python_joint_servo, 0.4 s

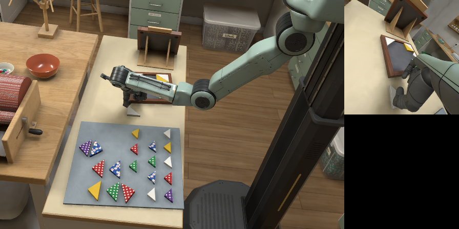R joints 9 30 65 -35 -109 107, 602 -200 39, 0 0 -100, -55 -83 0, 16, tips 23 32 129, 23 81 131, 8 53 89, -13 48 80. Torso joints 671. Base. Camera 514 1056 1169, -6 -73 -68, -99 -4 13
arm.servo_j([0.151, 0.528, 1.140, -0.614, -1.910, 1.869])
arm.gripper.move(0.016)
arm.move_thumb(0.023, 0.032, 0.129)
arm.move_index(0.023, 0.081, 0.131)
arm.move_middle(0.008, 0.053, 0.089)
arm.move_ring(-0.013, 0.048, 0.080)
torso.move(0.671)
base.move(0.000, 0.000, 0.000)

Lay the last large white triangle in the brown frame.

arm.servo_j([0.081, 0.561, 1.038, -0.575, -1.920, 2.016])
arm.gripper.move(0.028)
arm.move_thumb(0.022, 0.024, 0.129)
arm.move_index(0.022, 0.088, 0.130)
arm.move_ring(-0.013, 0.049, 0.080)
